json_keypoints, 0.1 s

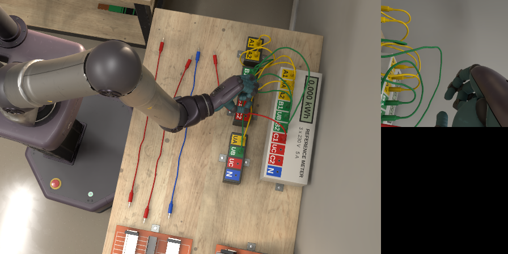R 598 176 215, 89 5 -45, 12 93 34, 9, tips 18 30 106, 18 65 108, 6 43 74, -10 40 65, -21 39 59. Base. Camera 540 -175 1435, -7 19 -98, 96 28 -2
{"arm": {"points": [490.9, 170.8, 269.1, 596.3, 162.6, 210.5, 599.9, 189.9, 220.4], "thumb": [17.7, 29.9, 106.5], "index": [17.7, 65.0, 107.7], "middle": [6.3, 43.2, 73.8], "ring": [-9.8, 40.3, 64.9], "little": [-21.0, 38.7, 59.2]}, "base": [0.0, 0.0, 0.000]}

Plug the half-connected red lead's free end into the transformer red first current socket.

{"arm": {"points": [455.0, 238.0, 278.8, 540.4, 205.7, 199.6, 552.8, 230.8, 208.2], "thumb": [17.3, 29.2, 106.2], "index": [17.3, 65.5, 107.5], "middle": [6.3, 43.3, 74.0], "ring": [-9.8, 40.4, 65.7], "little": [-20.7, 38.7, 59.2]}, "base": [-0.1, 0.0, 0.000]}
